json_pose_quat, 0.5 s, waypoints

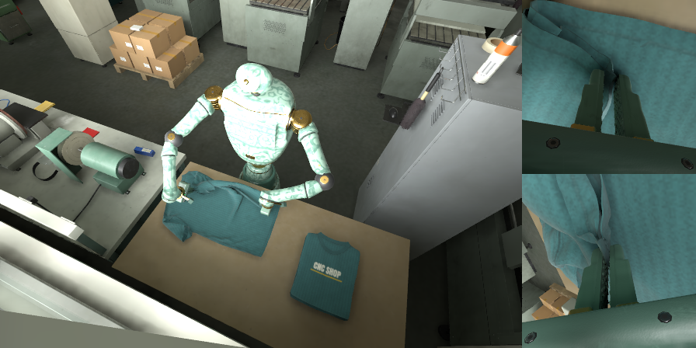R 429 -263 41, -64 0 -77, 77 -1 -64, 4. L 362 207 23, -21 0 -98, 98 1 -21, 12. Base. Camera 992 391 1283, -55 -21 -81, -38 92 2
{"right": {"position": [0.429, -0.263, 0.041], "rotation": [0.241, -0.667, -0.662, 0.241], "gripper": 0.004}, "left": {"position": [0.362, 0.207, 0.023], "rotation": [0.076, -0.698, -0.708, 0.074], "gripper": 0.012}, "base": [0.000, 0.000, 0.000]}

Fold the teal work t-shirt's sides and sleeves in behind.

{"right": {"gripper": 0.006}, "left": {"position": [0.358, 0.208, 0.023], "gripper": 0.002}}
